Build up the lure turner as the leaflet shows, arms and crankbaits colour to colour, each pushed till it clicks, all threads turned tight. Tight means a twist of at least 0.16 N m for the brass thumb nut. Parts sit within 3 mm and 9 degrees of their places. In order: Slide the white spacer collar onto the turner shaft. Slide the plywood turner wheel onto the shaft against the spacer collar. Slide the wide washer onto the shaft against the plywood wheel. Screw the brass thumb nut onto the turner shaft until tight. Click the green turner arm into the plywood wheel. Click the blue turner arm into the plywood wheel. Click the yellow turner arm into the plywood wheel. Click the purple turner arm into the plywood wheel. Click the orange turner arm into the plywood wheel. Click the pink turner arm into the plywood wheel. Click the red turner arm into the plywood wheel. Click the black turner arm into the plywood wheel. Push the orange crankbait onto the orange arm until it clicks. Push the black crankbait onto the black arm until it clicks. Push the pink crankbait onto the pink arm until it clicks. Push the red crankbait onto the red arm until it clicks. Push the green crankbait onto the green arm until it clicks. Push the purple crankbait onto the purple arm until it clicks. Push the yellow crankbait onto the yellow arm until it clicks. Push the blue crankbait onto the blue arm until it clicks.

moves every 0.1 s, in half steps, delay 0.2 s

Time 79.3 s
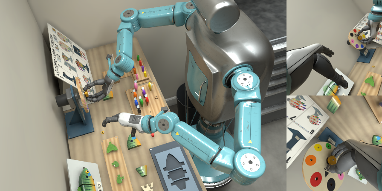C551 R421743457406502466504600495035t515523624i524572625m506573625e471708540 L463727398450586510583551480096t515512623i521394624m504394625e567707345

R502502499569500524500t499494501
R500500500567498526500
R500500500562498522500
R500498500540500514500
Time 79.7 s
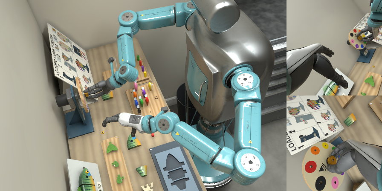C551 R421743457406502466486589543035t515522624i524572625m506572625e471704526 L463727398450586510583551480096t515512623i521394624m504394625e567707345

hold
hold
hold
Rt500506500i500496500m500496500
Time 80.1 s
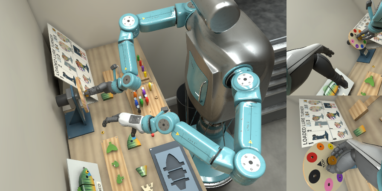C551 R421742457406502466479575563036t515521624i524572625m506572625e472702521 L463727398450586510583551480096t515512623i521394624m504394625e567707345

hold
Ri500496500m500496500
Rt500505500i500496500m500496500
Rt500499500i500496500m500501500
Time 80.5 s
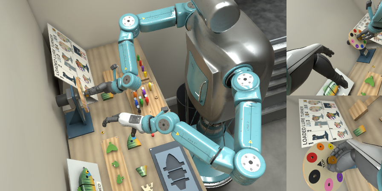C551 R421743457406502466479575562027t515526625i524568625m506568625e472702521 L463727398450586510583551480096t515512623i521394624m504394625e567707345

Rt500501500i500501500m501500500
Rt500508498i500498499m500496499
Rt501515496i499495499m500493498
R500500500489500496500t501513497
R500502500466500486500t501513497i499494499m500493498
R500502500448502480500
R502502499441502478500t502514496i499494498
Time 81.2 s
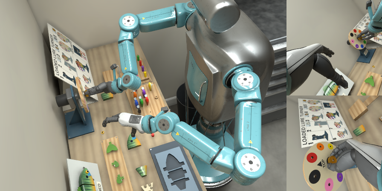C551 R421742457406502466481579558025t515527624i524567625m506568625e471703524 L463727398450586510583551480096t515512623i521394624m504394625e567707345

R500500500449500482500t504517495i499494498m499492497e498510548
R500500500464500488500t506518495i499493498m499491497
R500500500501500502500t509518495
R502500499514500504500
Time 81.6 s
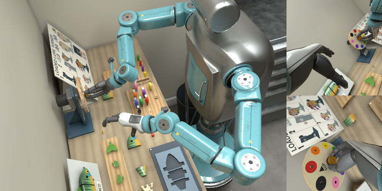C551 R421743458406502466493597525023t510528624i524565625m506568625e471705533 L463727398450586510583551480096t515512623i521394624m504394625e567706346

Rt511518495i498494498
R500500500
hold
Rt509516496m500492497
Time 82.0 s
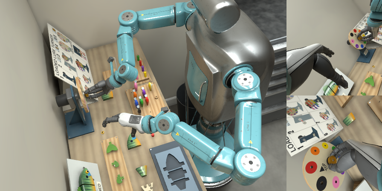C551 R421743457406502467492595529023t511528624i525566625m506567625e471705531 L463727398450586510583551480096t515512623i521394624m504394625e567706346

Rt504507499i499497500m500496499
R501500502t499500500i500501500m500501500
R503500500t500499500
R503500500t500499500i500502500m500502500
R507500502t501498500i500502500m500502500
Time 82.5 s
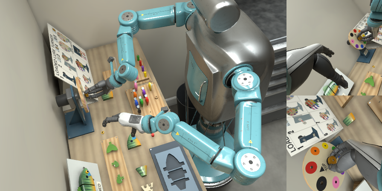C551 R421743457406502467492595529027t510526624i525567625m506569626e471705532 L463727398450586510583551480096t515512623i521394624m504394625e567706346

R512500506t501497500i500504500m500504500
R521500506t502493500i500507500m500505500
R529500510t503494500i499505500
R525500508t503496500
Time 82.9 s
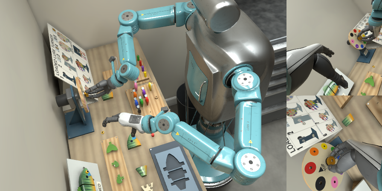C551 R424743458406502466492595529034t512523624i525572625m506573626e471705532 L463727398450586510583551480096t515512623i521394624m504394625e567706346

hold
Ri500501500
hold
hold
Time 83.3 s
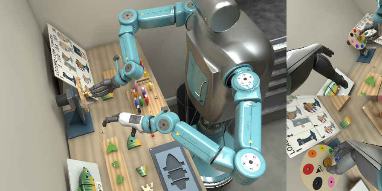C551 R427743459406502467492595529041t514519624i524575625m506575626e471705533 L463727398450586510583551480096t515512623i521394624m504394625e567706346

hold
Rt501495501i499506502m500494497
Rt500485502i496517502m499481484
Rt500476500i495523500m499471466
Rt500475498i494523497m500477460
Ri495514496m501489467
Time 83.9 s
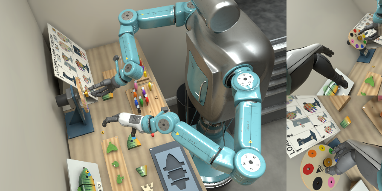C551 R427743459406502467492595529053t515505626i521591627m505554608e471705533 L463727398450586510583551480096t515512623i521394624m504394625e567706346

Rm501498486
Ri498502499m500499494
Rm500500497
hold
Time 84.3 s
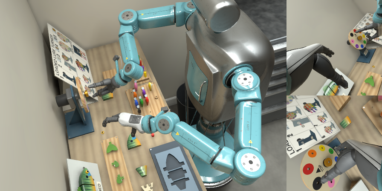C551 R427743459406502467492595529071t515488623i516605623m506543577e471705533 L463727398450586510583551480096t515512623i521394624m504394625e567706346

hold
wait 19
R517498505498500494500t500508501i500490502
R532498510496502485500t500513501i500484502
R538496521493504472500t500515501i500484501
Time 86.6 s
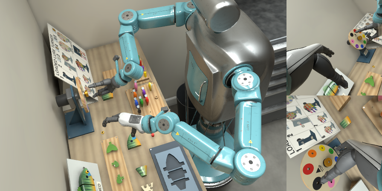C551 R427743459406503467493596529071t515489623i515605624m506543575e471705534 L463727398450586510583551480096t515512623i521394624m504394625e567706346

R535498534491506464500t500512500i500488500
R531502557489508455500t500512500i500488500
R527506581490512449500t500513500i500487500
R524508599490514446500t500512500i500488500
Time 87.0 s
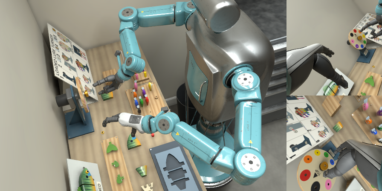C551 R435743465407521469514596523044t515505624i515586625m506543575e471704542 L463727398450586511583551480096t515512623i521394624m504394625e567706346

R523512608490516446500t500510500i500488500
R521512615490518446500t500509500i500495500
R519514616492520445500t500509500i500495500
R519514616493522447500t500501499i500496499m500500499
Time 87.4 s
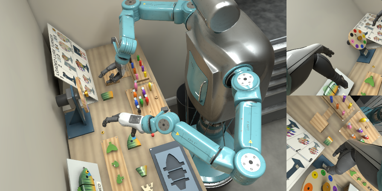C551 R440746486418552475551585513023t515519624i515571626m506543575e476704563 L463727398450586511583551480096t515512623i521394624m504394625e567706346

R519514616496524447500t501506499i501489498m500500497
R519514616498524447500t500499500i499500500m500501500
R518514614498526447500t500506499i500496499m500501500
R518516611500528449500t500500501i499504501m500500502
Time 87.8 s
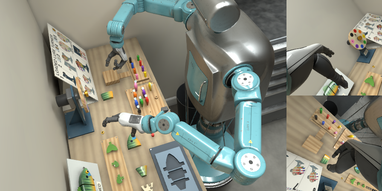C551 R445750510440578483580560498013t515526624i516563624m506543573e485704579 L463727398450586511583551480096t515512623i521394624m504394625e567706346

R521520612504528451500t500503500i500497500m500500501
R533526610505528452500t501508498i501491498m500500498
R547534606505526452500t500499500i500502500m500500501
R566544585506522459500m500500501
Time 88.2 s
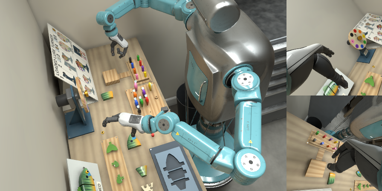C551 R451754534470595492594528481011t515528624i515564625m506544574e492705588 L463727398450586511583551480096t515512623i521394624m504394625e567706346

R580552561506518469500
R580556538505512481500
R569560524504508486500
R541562513
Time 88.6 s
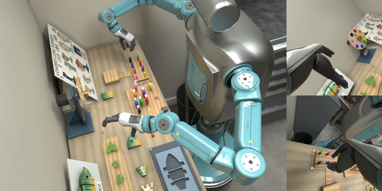C551 R466764551495600498594504467013t515527624i515567625m506544574e502707596 L463727398450586511583551480096t515512623i521394624m504394625e567706346

R518562506e500504500
R504550502e493506495
R500536500500500500500
R500522500
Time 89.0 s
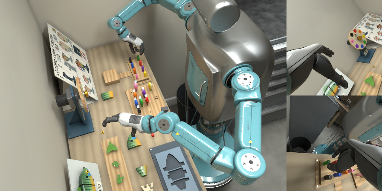C551 R474776553500600500594500465014t515526624i515567625m506544574e504708597 L463727398450586510583551480096t515512623i521394624m504394625e567707346

R500510500
R499504498
hold
R500500500
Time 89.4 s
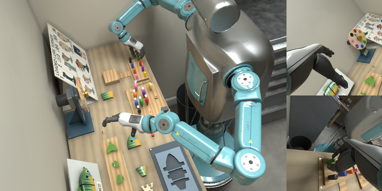C551 R474780553500600500594500465014t515526624i515567625m506544574e503709596 L463727398450586510583551480096t515512623i521394624m504394625e567707346

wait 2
Rt500505500i500497500
hold
Rt500505500i500496500
Rt500504500i500496500
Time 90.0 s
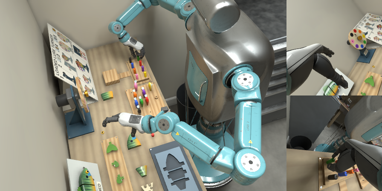C551 R474781553500600500594500465011t515529624i515566625m506544574e503709596 L463727398450586510583551480096t515512623i521394624m504394625e567707346

Rt500504500i500496500
Rt500504500i500496500
Rt500504500i500496500
Rt500501500i500499500
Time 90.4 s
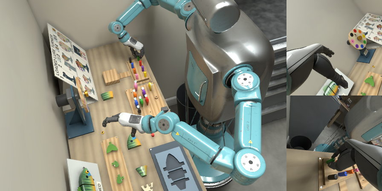C551 R474780553500600500594500465004t515534624i516561625m506544574e503709596 L463727398450586510583551480096t515512623i521394624m504394625e567707346

Rt500506498i501494498m500500498
Rt501512496i502489496m500500497
R500492500t501514495i502487495m500500497
R500476500t501514495i502487495m500500497
R490460498498502504500m500500497
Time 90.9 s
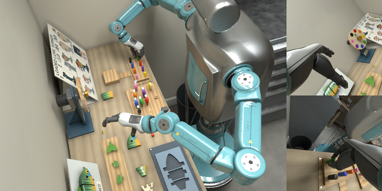C551 R474780553500600500594500465001t515535624i516559625m506544572e503709596 L463727398450586510583551480096t515512623i521394624m504394625e567707346

R475450492496502511500m500500497
R455440485494502518500t502513496m500500497
R438428481493502526500
R431426469491502533500m500500497
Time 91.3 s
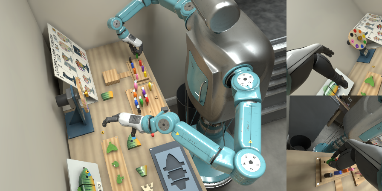C551 R471772552495600498593504464001t515536624i516559625m506544569e504707597 L463727398450586510583551480096t515512623i521394624m504394625e567707346

R430430449487502541500
R438446424482504548500i502487496m500500497
R450468404482504551500
R463486391480504552500m500500497e488494492
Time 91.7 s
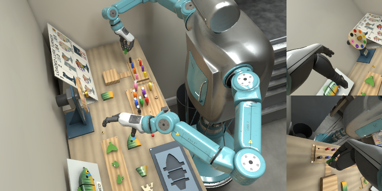C551 R455757543469595490589525461001t515536624i516559625m506544566e502704596 L463727398450586510583551480096t515512623i521394624m504394625e567707346

R472500383480502552500e486502489
R477506380480502552500
R479510375480502552500
R479512375479502553500
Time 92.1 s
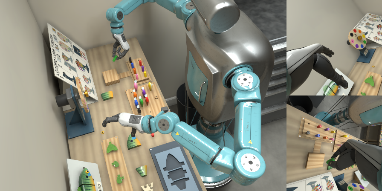C551 R446753520437575481574550454001t515536624i516559625m507544563e499705593 L463727398450586510583551480096t515512623i521394624m504394625e567706346

R477512377478502552500
R477512380479500550500
R478510384479500548500
R478512394481500544500
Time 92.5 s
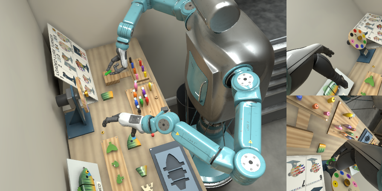C551 R440754495414544474551566445001t515536624i516559625m507544563e490713583 L463727398450586510583551480096t515512623i521394624m504394625e567707345

R474514408483500539500
R470518424488500533500
R465520441490500526500
R466520461494500518500
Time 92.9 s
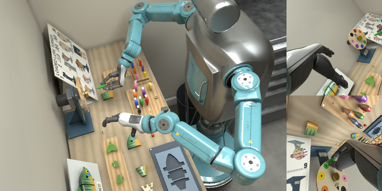C551 R434755473405513470530571436001t515536624i516559625m507544563e484726569 L463727398450586510583551480096t515512623i521394624m504394625e567707345

R470520478496500511500
R478514489
R488510494500500503500
hold
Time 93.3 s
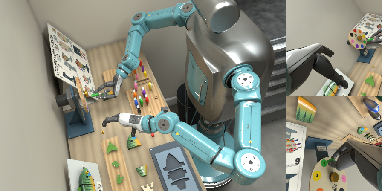C551 R427758466405501470522571433001t515536624i516559625m507544563e484732564 L463727398450586510583551480096t515512623i521394624m504394625e567707346

hold
hold
R497502503
R494502502
R492502499
